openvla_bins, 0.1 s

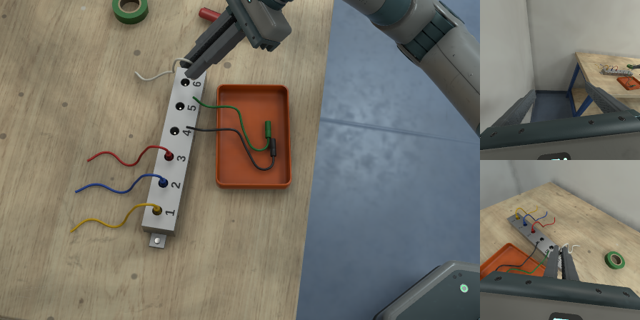R -74 -146 982, -66 55 51, -44 -84 33, 9. L 193 491 575, -83 -8 54, 17 -98 11, 128. Camera 947, 3 -38 -92

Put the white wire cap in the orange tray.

146 133 128 130 131 127 0 128 128 128 128 128 128 255
